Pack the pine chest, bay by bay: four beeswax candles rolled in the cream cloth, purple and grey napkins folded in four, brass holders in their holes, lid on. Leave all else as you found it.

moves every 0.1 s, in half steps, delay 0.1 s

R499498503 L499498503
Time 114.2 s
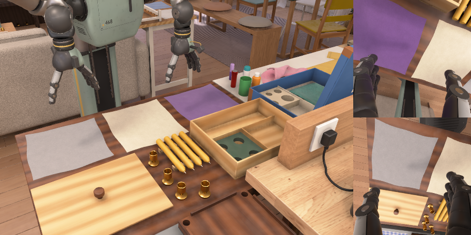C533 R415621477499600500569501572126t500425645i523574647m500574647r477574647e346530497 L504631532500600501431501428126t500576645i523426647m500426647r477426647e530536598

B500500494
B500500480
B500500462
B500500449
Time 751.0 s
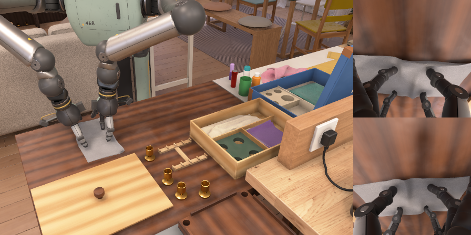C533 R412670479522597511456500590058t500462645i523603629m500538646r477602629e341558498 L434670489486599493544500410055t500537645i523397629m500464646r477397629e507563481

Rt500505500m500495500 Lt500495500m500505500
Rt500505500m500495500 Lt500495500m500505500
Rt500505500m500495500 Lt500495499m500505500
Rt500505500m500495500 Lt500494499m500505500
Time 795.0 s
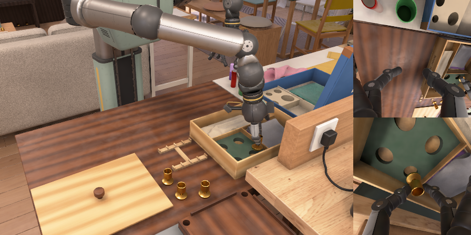C533 R564653454523597496531496595020t500490645i523602629m500527650r477603629e478566480 L554630551503598480556482419040t500530645i523398629m500472647r477397629e584543629

R495502498504498500500
R493502499506500499500
R491504496506502499500
R491506496506500499500
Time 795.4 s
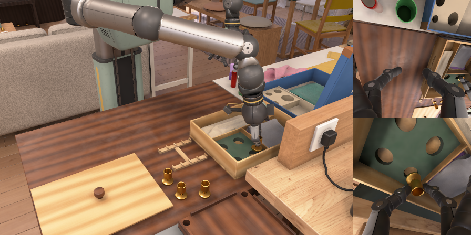C533 R563654454522597499531494595020t500490645i523602629m500527650r477603629e478567480 L554630551503598480556482419040t500530645i523398629m500472647r477397629e584543629

R494506496506500499500
R494506496506500499500
R492506497506500499500
R492504497506500499500
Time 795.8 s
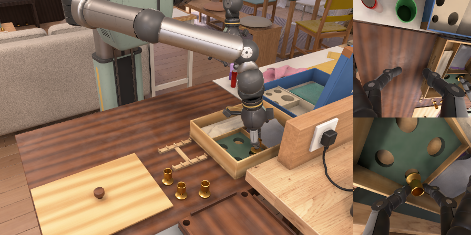C533 R563656452523597504531489594020t500490645i523602629m500527650r477603629e479569481 L554630551503598480556482419040t500530645i523398629m500472647r477397629e584543629

R492502497
R493502499504500498500e505506504
Re504506503
hold
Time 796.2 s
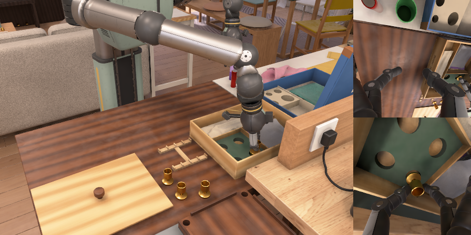C533 R562657452524597508531485594020t500490645i523602629m500527650r477603629e479571482 L554630551503598480556482419040t500530645i523398629m500472647r477397629e584543629

hold
R495496503500500500500
hold
hold
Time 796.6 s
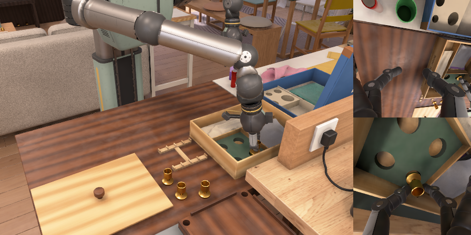C533 R562657452524597508531485594020t500490645i523602629m500527650r477603629e479571482 L554630551503598480556482419040t500530645i523398629m500472647r477397629e584543629

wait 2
R495500503
R495502503
R494502501
R494504501
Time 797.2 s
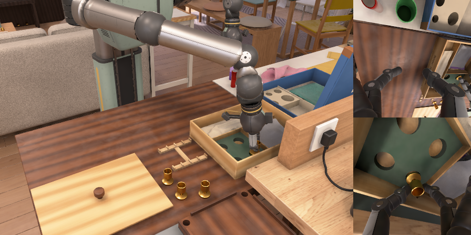C533 R562658452524597508531485594020t500490645i523602629m500527650r477603629e479571482 L554630551503598480556482419040t500530645i523398629m500472647r477397629e584543629

R495506503
R495506503
R495504503500502500500
R495504503500506500500
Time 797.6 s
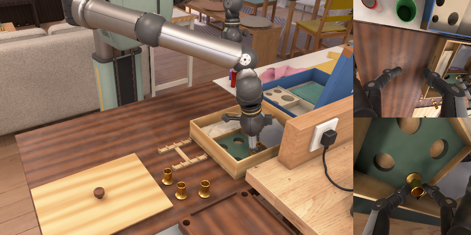C533 R562659452524597508531485594020t500490645i523602629m500527650r477603629e480572482 L554630551503598480556482419040t500530645i523398629m500472647r477397629e584543629

R495504503500510500500
R492504502500512500500
R493504504500512500500
R495504503500510500500
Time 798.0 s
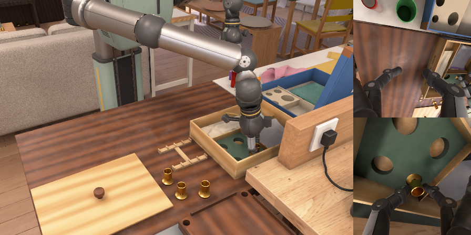C533 R562661452524597507537485592020t500490645i523602629m500527650r477603629e479573481 L554630551503598480556482419040t500530645i523398629m500472647r477397629e584543629

R495502503501508497500
R495502503501506497500
R494500501500504500500
hold
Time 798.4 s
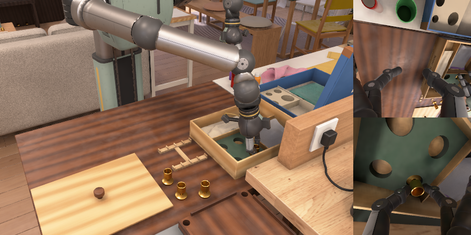C533 R562662452525597505542484589020t500490645i523602629m500527650r477603629e477574479 L554630551503598480556482419040t500530645i523398629m500472647r477397629e584543629

hold
Rt500497499m500505500
hold
Rm500505500
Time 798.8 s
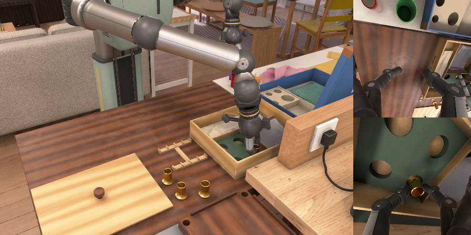C533 R562662452524597505543485589020t500490645i523602629m500527650r477603629e478574480 L554630551503598480556482419040t500530645i523398629m500472647r477397629e584543629

R496500502t500497499m500505500
Rt500495500m500502499
Rt500494501m500502499
Rt500494501m500502499
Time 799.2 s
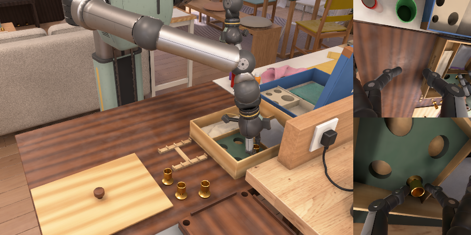C533 R562662452524597505543485589030t500486644i523602629m500533650r477603629e478574480 L554630551503598480556482419040t500530645i523398629m500472647r477397629e584543629

Rt500496501
Rm500502499
Rm500502499
Rm500502499
Rm500502499
Rt500490500m500491498
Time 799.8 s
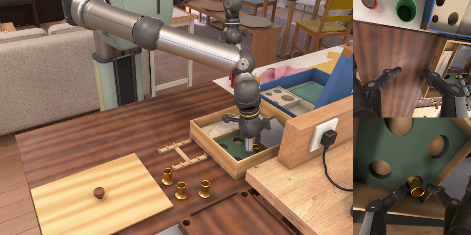C533 R562662452524597505543485589037t500481645i523602629m500536648r477603629e478574480 L554630551503598480556482419040t500530645i523398629m500472647r477397629e584543629

R494494501t500487500m500494499
R494490501t500488500
R495480503
R494466501
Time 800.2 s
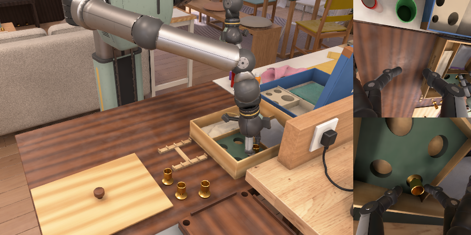C533 R561661452524597505543485589043t500470645i523602629m500531647r477603629e477573480 L554630551503598480556482419040t500530645i523398629m500472647r477397629e584543629

R485452497
R475444495
R460448491
R447460484498498501500e451464462
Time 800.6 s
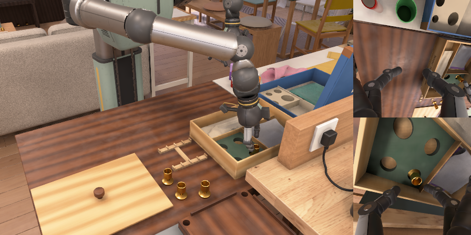C533 R559651451524597505543485589045t500468645i523602629m500531647r477603629e473567475 L554630551503598480556482419040t500530645i523398629m500472647r477397629e584543629

R436476481496494505500e453470465
R431492479493488508500
R431498479493488508500
R431502479494488510500
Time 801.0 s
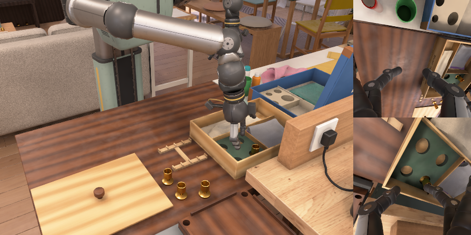C533 R545647446521598502538490592046t500468645i523602629m500531647r477603629e462561466 L554630551503598480556482419040t500530645i523398629m500472647r477397629e584543629

R430498477493488508500
R428500478493488508500
R428500478493488508500
R430500477493488508500
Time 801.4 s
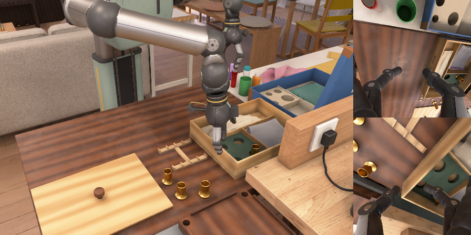C533 R530647441514599498530498595046t500468645i523602629m500531647r477603629e451558461 L554630551503598480556482419040t500530645i523398629m500472647r477397629e584543629

R430500477493488508500
R431500479493488508500
R431498479493488508500e463488489
R430500477493488508500e462482492
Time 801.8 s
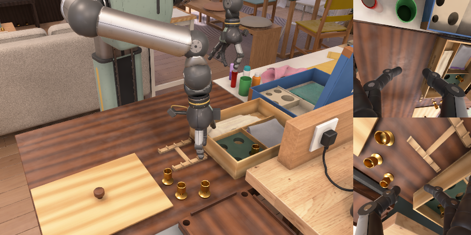C533 R515647436509599493521505598046t500468645i523602629m500531647r477603629e441556457 L554630551503598480556482419040t500530645i523398629m500472647r477397629e584543629

R433500478493490508500e462488492
R434504480493490508500
R435512479
R444520482
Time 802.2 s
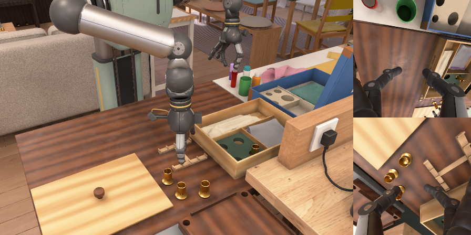C533 R500648431504599489513510599046t500468645i523602629m500531647r477603629e431553454 L554630551503598480556482419040t500530645i523398629m500472647r477397629e584543629

R454522485
R466518490
R479508495
R490504498
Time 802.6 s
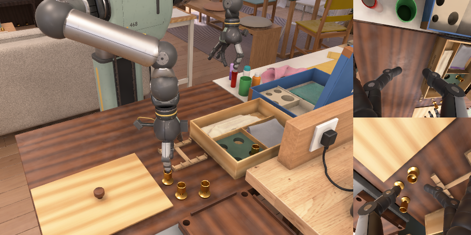C533 R492653428504599489513510599046t500468645i523602629m500531647r477603629e422555453 L554630551503598480556482419040t500530645i523398629m500472647r477397629e584543629

R496500502
hold
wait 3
R501498502500498500500
hold
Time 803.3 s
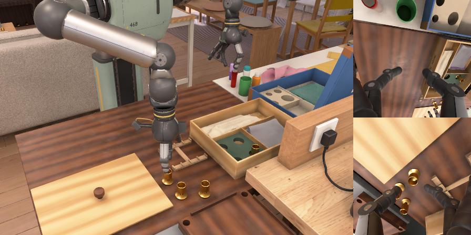C533 R491653427504599489513510599046t500468645i523602629m500531647r477603629e421556452 L554630551503598480556482419040t500530645i523398629m500472647r477397629e584543629

hold
hold
R498500501
R498502501
R498506501
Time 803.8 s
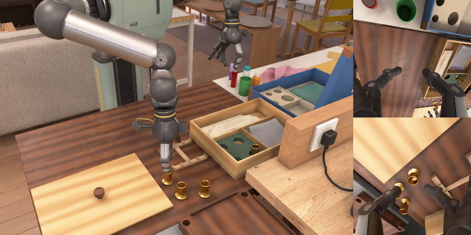C533 R491653427504599489512510599046t500468645i523602629m500531647r477603629e422556452 L554630551503598480556482419040t500530645i523398629m500472647r477397629e584543629

R498512501502500499500
R498520501504500500500
R498524501504500500500
R496524502504500498500
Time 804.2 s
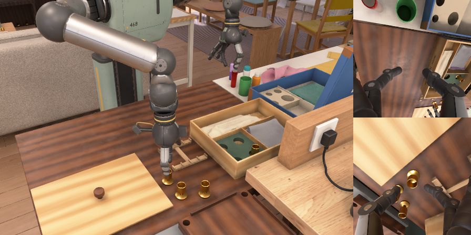C533 R491657427504600491512508599046t500468645i523602629m500531647r477603629e422558452 L554630551503598480556482419040t500530645i523398629m500472647r477397629e584543629

R496524502504500498500
R498518501
R498514501503500501500
R498508501
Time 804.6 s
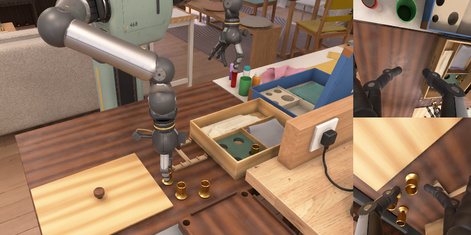C533 R491662427505600493512506599046t500468645i523602629m500531647r477603629e423561452 L554630551503598480556482419040t500530645i523398629m500472647r477397629e584543629

R498504501
hold
hold
hold
Rt500504500m500497500
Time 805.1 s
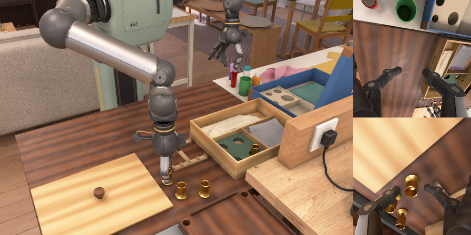C533 R491663427504600494512505599043t500469645i523602629m500530647r477603629e423562452 L554630551503598480556482419040t500530645i523398629m500472647r477397629e584543629

Rm500498501
hold
Rt500503500m500498500
Rt500503500m500498500
Rt500503500m500498500
Rt500503500m500498500
Rt500503500m500498500
Rt500503500m500498500
Rt500503500m500498500
Rt500504500m500498500
Rm500498500
Rt500504500m500498500
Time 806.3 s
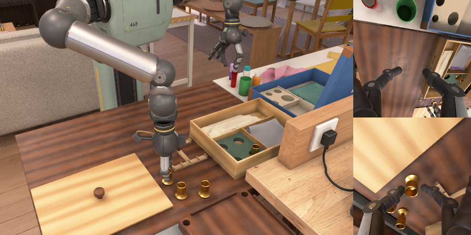C533 R491663427504600494512505599029t500478645i523602629m500524647r477603629e423562452 L554630551503598480556482419040t500530645i523398629m500472647r477397629e584543629

Rm500498500
Rt500504500m500498500
Rt500504500m500498500
Rt500504499m500498500
Rm500497500
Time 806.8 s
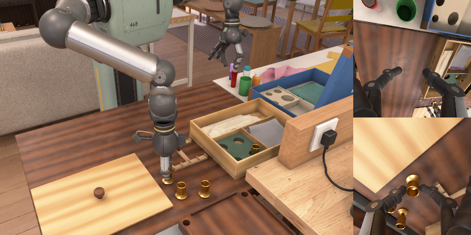C533 R491663427504600494512505599024t500481645i523602629m500522647r477603629e423562452 L554630551503598480556482419040t500530645i523398629m500472647r477397629e584543629

Rt500501499
Rt500500499
Rt500498499
Rt500498500
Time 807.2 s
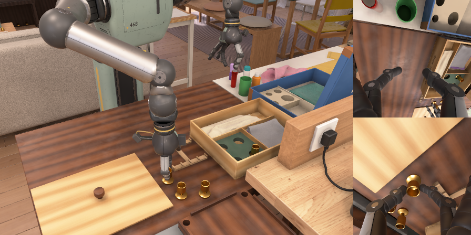C533 R491663427504600494512505599022t500482645i523602629m500522648r477603629e423562452 L554630551503598480556482419040t500530645i523398629m500472647r477397629e584543629

Rt500498500
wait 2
Rt500501501
Rm500498500
Rt500501500
hold
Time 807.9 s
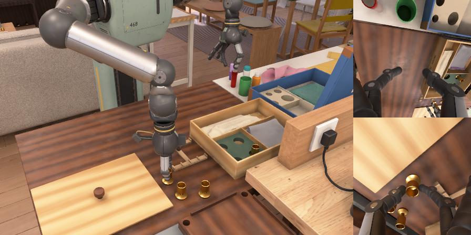C533 R491663427504600494512505599022t500480645i523602629m500520648r477603629e423562452 L554630551503598480556482419040t500530645i523398629m500472647r477397629e584543629

Rt500501499
Rt500502499
hold
Rt500503499
Rt500503500
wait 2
R499496503t500502500
R499494503
R499492503
R498490501
R498490501
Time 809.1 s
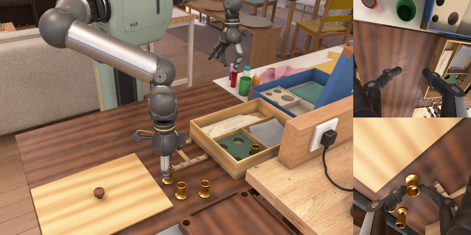C533 R491662427504600494512505599022t500481645i523602629m500521648r477603629e423561452 L554630551503598481556482419040t500530645i523398629m500472647r477397629e584543629

Rt500499499
R499494503
hold
Rt500499499
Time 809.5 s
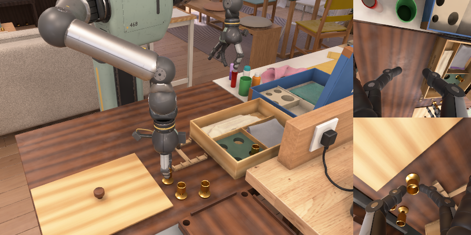C533 R491661427504600494512505599023t500480645i523602629m500520648r477603629e423561452 L554630551503598480556482419040t500530645i523398629m500472647r477397629e584543629

Rt500500499
Rt500501500m500498500
Rt500503500
Rt500499501m500501499
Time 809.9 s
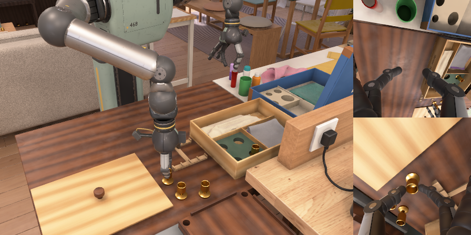C533 R491661427504600494512505599023t500479644i523602629m500520648r477603629e423560452 L554630551503598480556482419040t500530645i523398629m500472647r477397629e584543629

Rt500495500m500505498
Rt500492500m500507497
Rm500506499
R498500501t500497500m500503500
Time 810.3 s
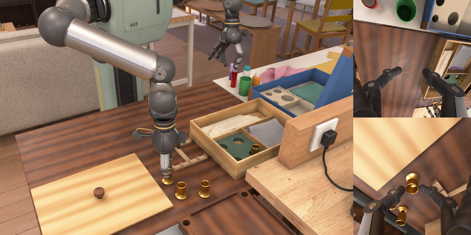C533 R491661428504600494512505599029t500476645i523602629m500522646r477603629e423560452 L554630551503598480556482419040t500530645i523398629m500472647r477397629e584543629

hold
hold
hold
R498502501
R498506501502500499500
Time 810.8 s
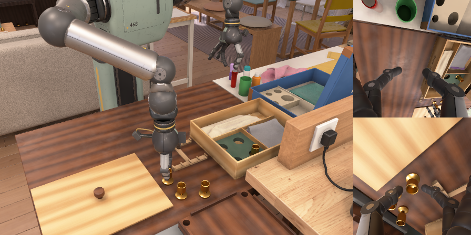C533 R491661427504600494512505599035t500473645i523602629m500526646r477603629e423561452 L554630551503598480556482419040t500530645i523398629m500472647r477397629e584543629

R498508501
R498506501502500499500
R498504501e507500501
Re510496502
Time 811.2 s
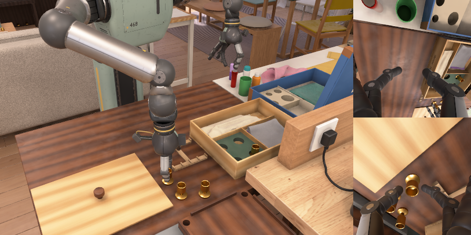C533 R491663427505600496512504599035t500473645i523602629m500526646r477603629e423562452 L554630551503598480556482419040t500530645i523398629m500472647r477397629e584543629

hold
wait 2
Rt500503500m500497500
Rt500505500m500496500
Rm500496500
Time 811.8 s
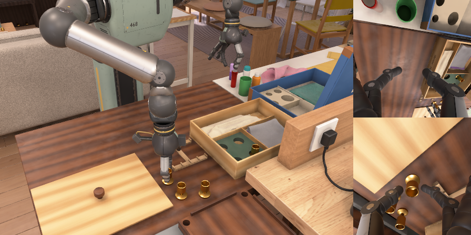C533 R491663427505600496512504599033t500474645i523602629m500524646r477603629e424561452 L554630551503598480556482419040t500530645i523398629m500472647r477397629e584543629

Rt500505500m500496500
Rt500505500m500496500
Rt500505500m500496500
Rt500505500m500496500
Rt500501500m500499500
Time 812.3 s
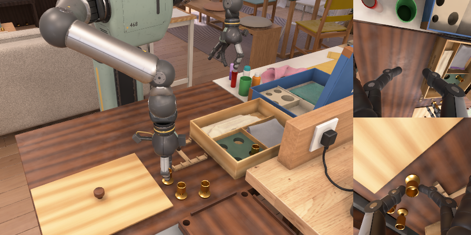C533 R491663427505600496512504599022t500480645i523602629m500519647r477603629e424561452 L554630551503598480556482419040t500530645i523398629m500472647r477397629e584543629

Rt500504498i500498501m500494498r500498502
Rt500507497i500495505m500488496r500494505
Rt500509496i500494505m500485494
Ri500494505m500486495r500494505
Rt500509497i500494505m500486495r500494505
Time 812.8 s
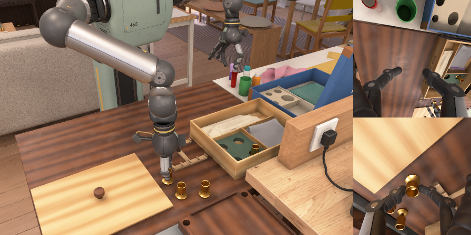C533 R491663427504600496512504599020t500481645i523599632m500518646r477599632e424561452 L554630551503598480556482419040t500530645i523398629m500472647r477397629e584543629

Ri500494505r500494505
Ri500493505r500493505
Rr500494504
hold
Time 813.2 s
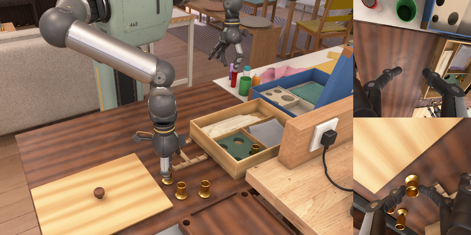C533 R491663427505600496512504599019t500481644i523592638m500518646r477592638e424561452 L554630551503598480556482419040t500530645i523398629m500472647r477397629e584543629

Ri500497502r500496502
Ri500496502r500496502
Rr500496502
Rr500495503
Ri500497502r500495502
Ri500496502r500496502
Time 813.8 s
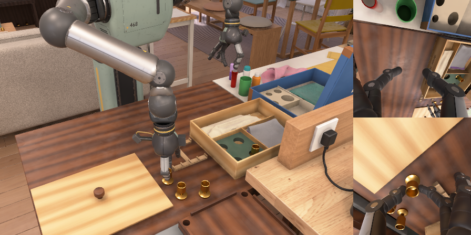C533 R491663427505600496512504599019t500481644i523584642m500518646r477583643e424561452 L554630551503598480556482419040t500530645i523398629m500472647r477397629e584543629

hold
R498494501i500499500r500497501
R498484501i500499500
R499472503i500498501
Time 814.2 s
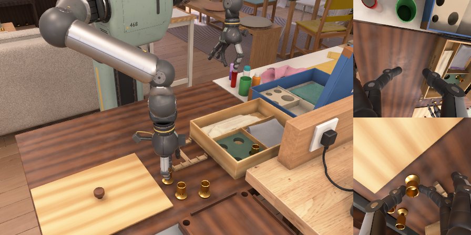C533 R491663427505600496512504599019t500481644i523581644m500518646r477579645e423561452 L554630551503598481556482419040t500530645i523398629m500472647r477397629e584543629

R502460504
R507446505
R520440508
R534444514
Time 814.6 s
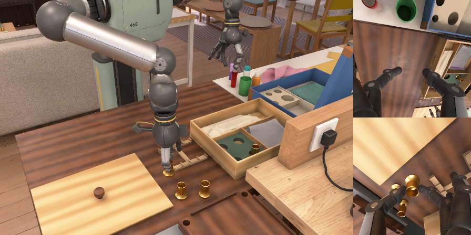C533 R492653428505600496512504599019t500481644i523579645m500518646r477577645e423557452 L554630551503598481556482419040t500530645i523398629m500472647r477397629e584543629

R545450518
R554454518
R557464520
R560480521
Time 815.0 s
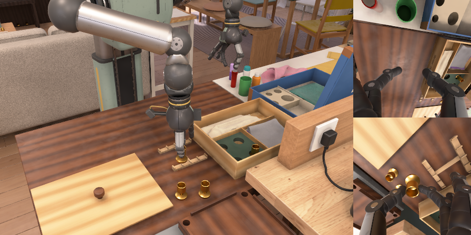C533 R503643431505600496512504599019t500481644i523579645m500518646r477577645e430552455 L554630551503598481556482419040t500530645i523398629m500472647r477397629e584543629

R563492522
R565498523
R565498523e573502528
R567496522e573502533
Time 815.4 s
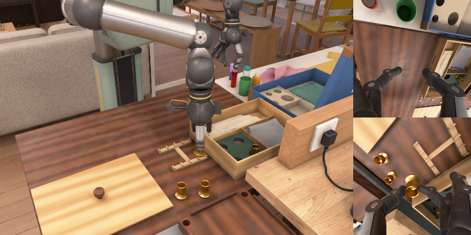C533 R517642436504600496512503599019t500481644i523579645m500518646r477577645e444552459 L554630551503598481556482419040t500530645i523398629m500472647r477397629e584543629

R565496521e572506535
R564498524
R564498524
R565498523
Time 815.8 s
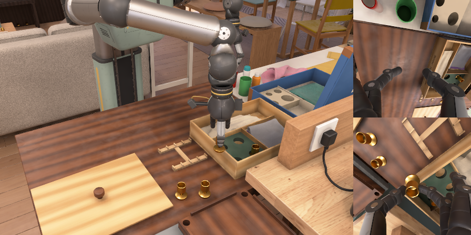C533 R533642441505600496512503599019t500481644i523579645m500518646r477577645e459553466 L554630551503598480556482419040t500530645i523398629m500472647r477397629e584543629

R557506520
R547520517
R530530511
R513530504
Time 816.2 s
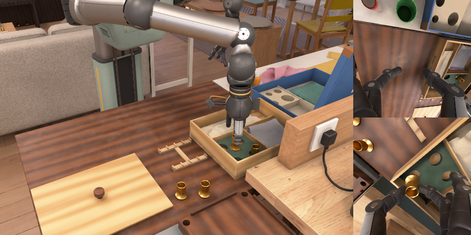C533 R545645445504600496512503599019t500481644i523579645m500518646r477577645e473558477 L554630551503598480556482419040t500530645i523398629m500472647r477397629e584543629

R504528503
R499524503
R499522503
R499518503
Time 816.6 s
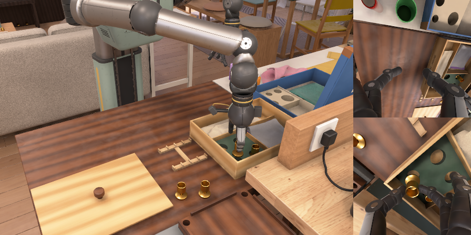C533 R547651445505600496512503599019t500481644i523579645m500518646r477577645e477563480 L554630551503598480556482419040t500530645i523398629m500472647r477397629e584543629

R499514503
R497512504
R496506502
R496502500
